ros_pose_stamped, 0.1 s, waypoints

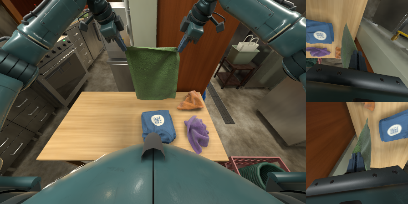R 601 -126 1220, 33 24 -91, -94 8 -32, 4. L 603 135 1223, 34 -24 -91, 94 10 33, 3. Base. Head 0 49. Camera 107 0 1409, 66 0 -75, 0 -100 0
right_pose: {position: {x: 0.6011, y: -0.1259, z: 1.2196}, orientation: {x: -0.677, y: 0.705, z: -0.030, w: 0.208}}
right_gripper: {position: 0.0036}
left_pose: {position: {x: 0.6030, y: 0.1347, z: 1.2226}, orientation: {x: 0.672, y: 0.709, z: 0.032, w: 0.211}}
left_gripper: {position: 0.0026}
base: {forward: 0.0000, left: 0.0000, turn_left: 0.000}
head: {pan: 0.001, tilt: 0.851}

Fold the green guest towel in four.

right_pose: {position: {x: 0.6010, y: -0.1263, z: 1.2191}, orientation: {x: -0.678, y: 0.705, z: -0.026, w: 0.206}}
right_gripper: {position: 0.0022}
left_pose: {position: {x: 0.6030, y: 0.1350, z: 1.2223}, orientation: {x: 0.672, y: 0.710, z: 0.032, w: 0.210}}
left_gripper: {position: 0.0000}
base: {forward: 0.0000, left: 0.0001, turn_left: 0.000}
head: {pan: 0.015, tilt: 0.848}
